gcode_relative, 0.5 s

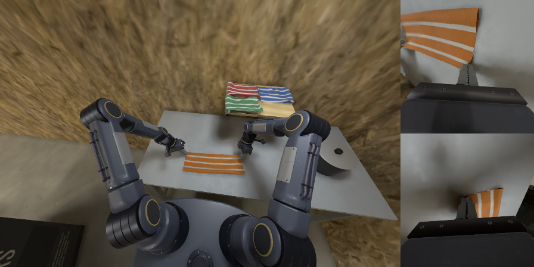R 487 -193 24, -31 5 -95, -95 -7 31, 2. L 465 170 23, 4 -54 -84, -6 84 -54, 2. Base. Head 8 52. Camera 48 11 791, 61 9 -79, 14 -99 0

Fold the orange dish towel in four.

T1 G91 G1 X0.6 Y0.1 Z0.1 A0.0 B0.1 C0.0 S0.0
T2 G91 G1 X-0.1 Y-0.2 Z0.1 A0.0 B0.0 C0.0 S1.3
